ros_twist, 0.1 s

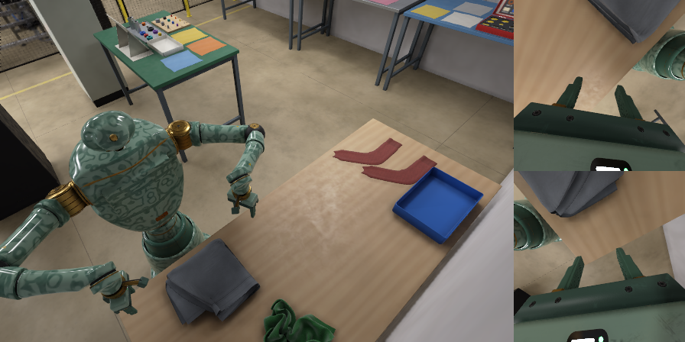R 456 -255 1001, 0 -1 -100, 93 -36 0, 60. L 457 247 1001, 0 1 -100, -94 -35 0, 60. Base. Camera 1003 -106 1975, -52 41 -75, 68 73 -6

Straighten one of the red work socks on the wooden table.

right_twist: {linear: {x: 0.000, y: 0.000, z: 0.000}, angular: {x: 0.00, y: 0.00, z: 0.00}}
right_gripper: {position: 0.060}
left_twist: {linear: {x: 0.000, y: 0.000, z: 0.000}, angular: {x: 0.00, y: 0.00, z: 0.00}}
left_gripper: {position: 0.060}
cmd_vel: {linear: {x: 0.015, y: 0.094}, angular: {z: 0.00}}
